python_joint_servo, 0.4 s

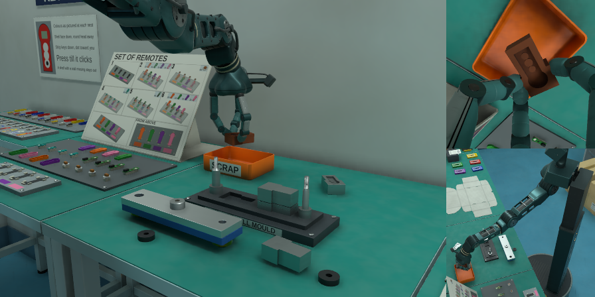R joints -65 65 26 -11 -50 -164, 378 592 93, 3 2 -100, -60 -80 -3, 19, tips 0 -5 150, 37 22 152, -5 3 151. Torso joints 634. Base. Camera 246 -392 313, 11 96 -25, 99 -11 0
arm.servo_j([-1.132, 1.127, 0.458, -0.190, -0.873, -2.868])
arm.gripper.move(0.019)
arm.move_thumb(0.000, -0.005, 0.150)
arm.move_index(0.037, 0.022, 0.152)
arm.move_middle(-0.005, 0.003, 0.151)
torso.move(0.634)
base.move(0.000, 0.000, 0.000)

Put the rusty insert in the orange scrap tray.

arm.servo_j([-1.134, 1.119, 0.501, -0.188, -0.908, -2.873])
arm.gripper.move(0.041)
arm.move_thumb(0.000, 0.028, 0.121)
arm.move_index(-0.014, -0.007, 0.119)
arm.move_middle(0.037, -0.021, 0.101)
torso.move(0.587)
